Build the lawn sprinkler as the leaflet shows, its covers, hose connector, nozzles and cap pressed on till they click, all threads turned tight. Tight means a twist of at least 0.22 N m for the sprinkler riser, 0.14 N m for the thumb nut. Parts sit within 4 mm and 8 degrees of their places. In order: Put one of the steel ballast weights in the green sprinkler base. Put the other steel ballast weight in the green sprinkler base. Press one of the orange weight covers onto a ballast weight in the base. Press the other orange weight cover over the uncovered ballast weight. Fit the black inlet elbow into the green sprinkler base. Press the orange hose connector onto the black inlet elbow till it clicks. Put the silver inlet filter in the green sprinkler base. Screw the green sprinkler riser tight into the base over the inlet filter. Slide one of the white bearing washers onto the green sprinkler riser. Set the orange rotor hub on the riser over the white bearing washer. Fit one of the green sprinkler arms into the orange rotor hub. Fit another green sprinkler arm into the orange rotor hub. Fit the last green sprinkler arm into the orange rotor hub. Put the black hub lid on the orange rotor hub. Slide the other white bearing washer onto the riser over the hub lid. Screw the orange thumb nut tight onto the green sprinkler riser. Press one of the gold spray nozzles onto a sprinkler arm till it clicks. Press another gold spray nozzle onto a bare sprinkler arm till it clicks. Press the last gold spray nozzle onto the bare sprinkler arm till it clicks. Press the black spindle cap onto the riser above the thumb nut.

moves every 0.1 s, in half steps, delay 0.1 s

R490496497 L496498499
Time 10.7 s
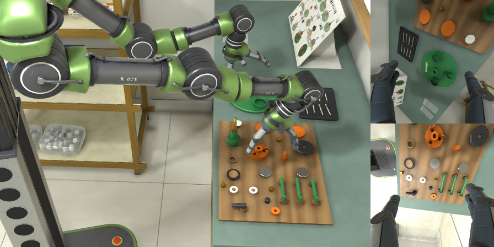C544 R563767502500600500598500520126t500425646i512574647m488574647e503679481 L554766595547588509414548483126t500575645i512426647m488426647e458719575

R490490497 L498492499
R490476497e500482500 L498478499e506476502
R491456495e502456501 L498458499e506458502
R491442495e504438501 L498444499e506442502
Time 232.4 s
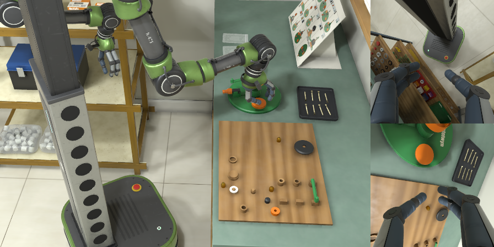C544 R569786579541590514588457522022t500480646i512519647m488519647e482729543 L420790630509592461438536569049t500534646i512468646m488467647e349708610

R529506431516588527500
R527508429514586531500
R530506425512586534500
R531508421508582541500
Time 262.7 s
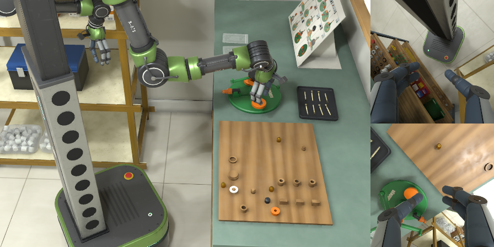C544 R566781575499600500438500422037t500473645i512528646m488527646e469730555 L409790649509592461437536569049t500534646i512468646m488467647e337708629

R476530359500516500500t500505499i500496499m500496499
R467532361500516500500t500497501i500500501m500501500
R460532363500516500500
R451532367498516499500i500501501
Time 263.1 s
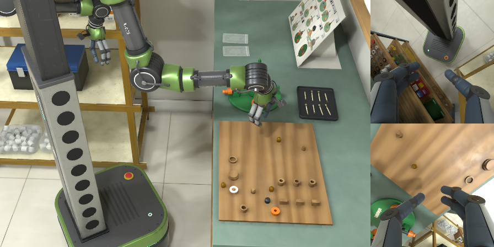C544 R563786551500600500431500428031t500477645i512525646m488524646e465731551 L409790649509592461437536569049t500534646i512468646m488467647e337708629

R444532369498518499500t500499500
R437532371498518499500
R435534373500518500500
R432534374500518500500
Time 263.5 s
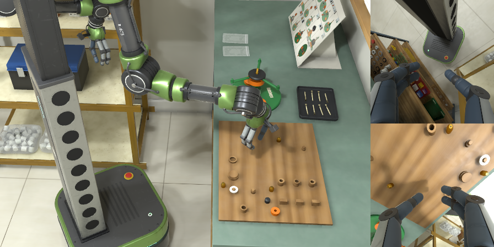C544 R555792529500600500424500435035t500474645i512526647m488525646e461732548 L409790648509592461437536569049t500534646i512468646m488467647e337708629

R434532375498518499500
R439530382498516499500
R444528394498514499500
R454522415499512502500
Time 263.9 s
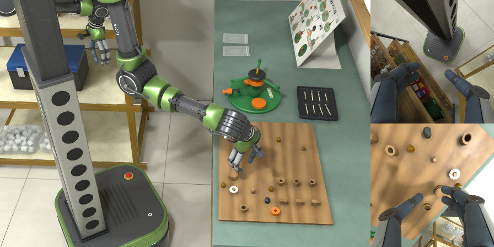C544 R544797509500600501418501443035t500474645i512526647m488525646e458732546 L409790648509592461437536569049t500534646i512468646m488467647e337708629

R465516437
R481508464498506501500
R490504483498502499500
hold
